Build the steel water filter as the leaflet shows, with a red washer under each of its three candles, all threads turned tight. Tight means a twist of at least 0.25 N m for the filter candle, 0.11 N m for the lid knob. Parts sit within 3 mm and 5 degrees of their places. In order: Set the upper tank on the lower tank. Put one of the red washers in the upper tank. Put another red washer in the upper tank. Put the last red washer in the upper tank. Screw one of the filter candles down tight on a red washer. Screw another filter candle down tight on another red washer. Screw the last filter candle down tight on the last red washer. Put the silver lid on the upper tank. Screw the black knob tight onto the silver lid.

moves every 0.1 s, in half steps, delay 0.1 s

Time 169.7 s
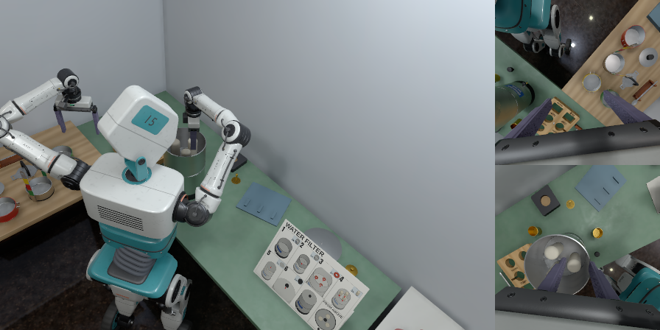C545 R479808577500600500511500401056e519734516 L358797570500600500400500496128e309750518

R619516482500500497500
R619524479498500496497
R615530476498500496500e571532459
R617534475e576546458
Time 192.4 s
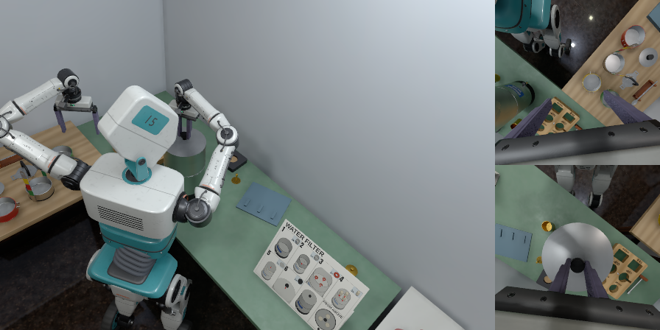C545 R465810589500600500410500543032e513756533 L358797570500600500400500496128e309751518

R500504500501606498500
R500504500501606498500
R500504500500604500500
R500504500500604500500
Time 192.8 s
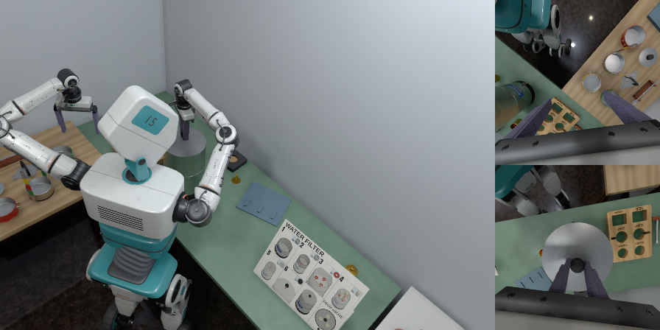C545 R465810589501600500467500594032e512753532 L358797570500600500400500496128e309751518

R501504498500606500500e499482492
R501504498503606500500
R501504498501606498500
R500504500500606500500
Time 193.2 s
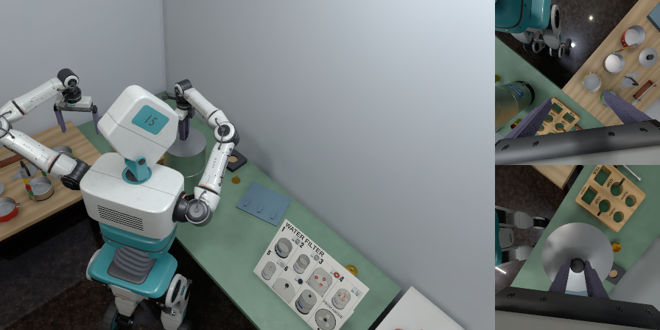C545 R465810589500600500544500590032e512750531 L358797570500600500400500496128e309750518

R500504500501604498500
R500504500501604498500
R500504500501606498500e491480488
R500504500501606498500
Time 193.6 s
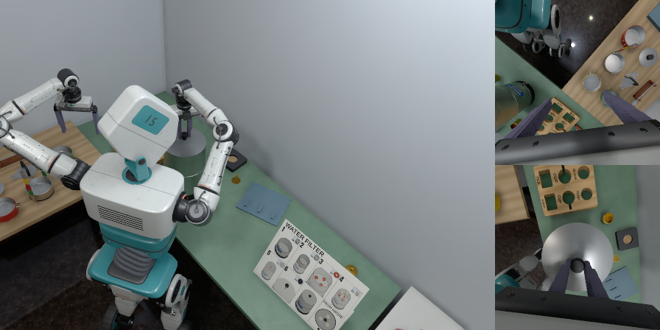C545 R465810589500600500595500532032e510747530 L358797570500600500400500496128e309750518

R500504500501604498500
R500504500501604498500
R500504500501606498500e485480490
R500504500501606498500
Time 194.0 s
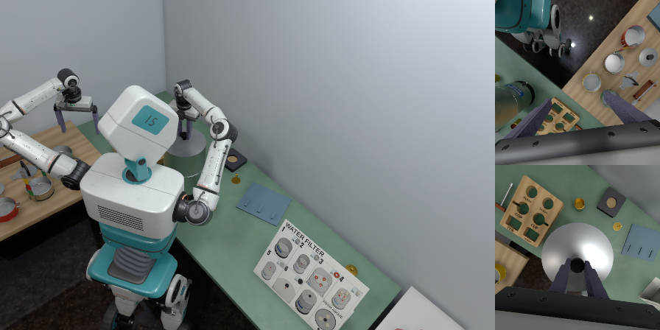C545 R465810589500600500589500455032e508743528 L358797570500600500400500496128e309750518

R500504500501604498500
R500504500500604500500
R500504500500604500500
R500504500500604500500e476480489
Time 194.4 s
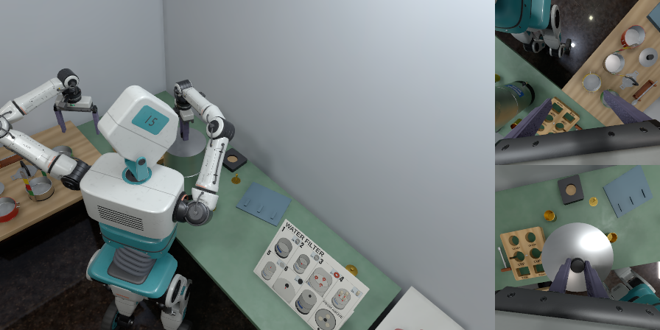C545 R465810589500600500531500405032e505739526 L358797570500600500400500496128e309750518

R500504500500604500500
R500504500500598500511
R500504500500562500500
hold
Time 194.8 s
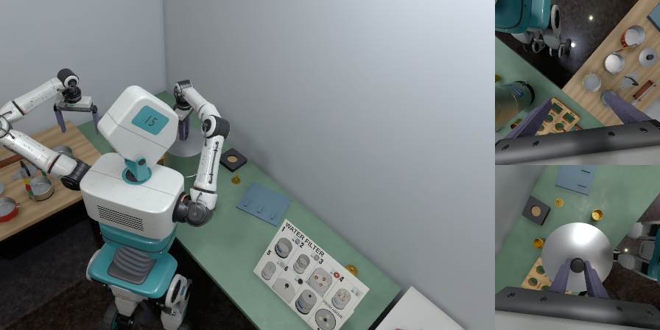C545 R465810589500600500460500408032e500736523 L358797570500600500400500496128e309751518

hold
hold
hold
R500502500500492500500
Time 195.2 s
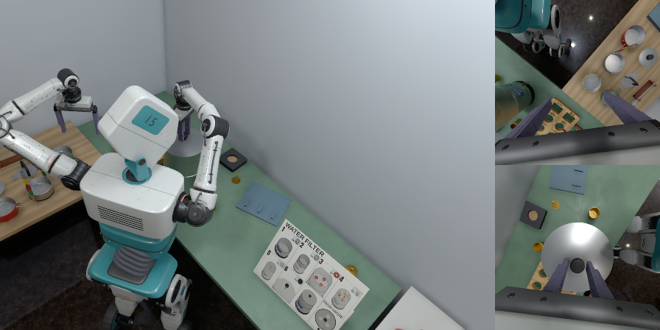C545 R465810589500600500457500410043e500735523 L358797570500600500400500496128e309751518

R500500500500456500500
R500498500500418500500
R500498500500400500500
R500498500500396500500
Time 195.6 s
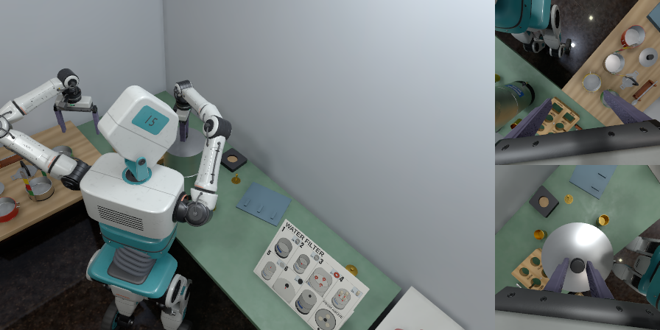C545 R465810589500600500497500400043e502737524 L358797570500600500400500496128e309751518

R500498500500396500500
R500498500500398500500
R500500500500396500500
R501500498500396500500e511512506
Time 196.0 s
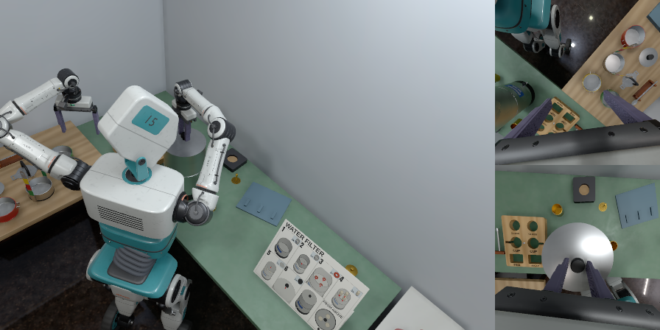C545 R465810589500600500568500427043e506741526 L358797570500600500400500496128e309751518

R500500500500396500500
R500500500500396500500
R502500501500398500500
R502502501500398500500
